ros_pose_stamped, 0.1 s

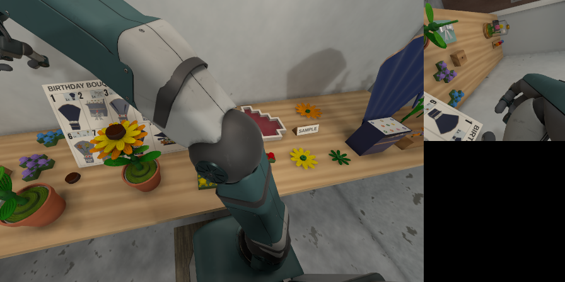R 419 484 368, 60 4 -80, -6 100 1, 20, tips 17 21 106, 17 70 107, 6 44 73. Base. Head -12 49. Camera 17 158 507, 65 -13 -75, -20 -98 0
pose: {position: {x: 0.4193, y: 0.4837, z: 0.3675}, orientation: {x: -0.029, y: 0.947, z: 0.013, w: 0.319}}
gripper: {position: 0.0202}
thumb: {thumb_x: 0.0165, thumb_y: 0.0215, thumb_z: 0.1057}
index: {index_x: 0.0169, index_y: 0.0697, index_z: 0.1075}
middle: {middle_x: 0.0061, middle_y: 0.0437, middle_z: 0.0732}
base: {forward: 0.0000, left: 0.0000, turn_left: 0.000}
head: {pan: -0.201, tilt: 0.849}

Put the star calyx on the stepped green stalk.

pose: {position: {x: 0.4548, y: 0.4357, z: 0.3647}, orientation: {x: 0.035, y: 0.955, z: -0.011, w: 0.294}}
gripper: {position: 0.0187}
thumb: {thumb_x: 0.0166, thumb_y: 0.0230, thumb_z: 0.1063}
index: {index_x: 0.0168, index_y: 0.0703, index_z: 0.1076}
